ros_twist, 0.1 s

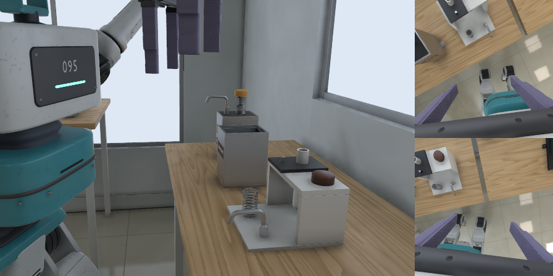R 422 -126 1156, 0 0 -100, 0 -100 0, 128. L 287 121 1111, 1 0 -100, 1 -100 0, 128. Base. Camera 528 -621 1159, -19 95 -25, 98 20 2

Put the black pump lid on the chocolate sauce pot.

right_twist: {linear: {x: 0.000, y: 0.000, z: 0.000}, angular: {x: 0.00, y: 0.00, z: 0.00}}
right_gripper: {position: 0.128}
left_twist: {linear: {x: 0.175, y: 0.055, z: -0.068}, angular: {x: -0.02, y: -0.18, z: 0.15}}
left_gripper: {position: 0.088}
cmd_vel: {linear: {x: 0.000, y: 0.000}, angular: {z: 0.00}}
